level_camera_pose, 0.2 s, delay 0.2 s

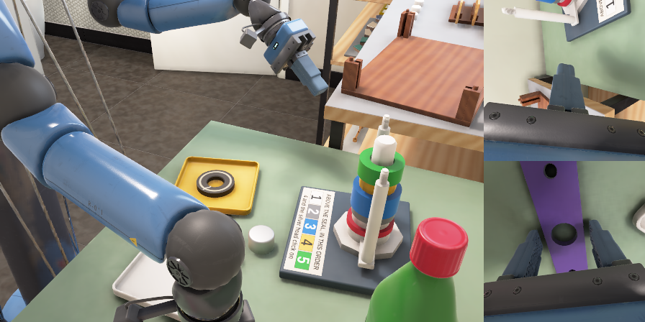R -37 553 319, 0 100 0, -29 0 96, 64. L 138 398 794, 54 56 -62, -37 83 42, 0. Base. Camera 1418, -1 58 81, 100 1 0
R491638330500600500471500596064 L534599448554556438463583542000 B500500500

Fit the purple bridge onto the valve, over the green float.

R491640330500600500471500596046 L534599449
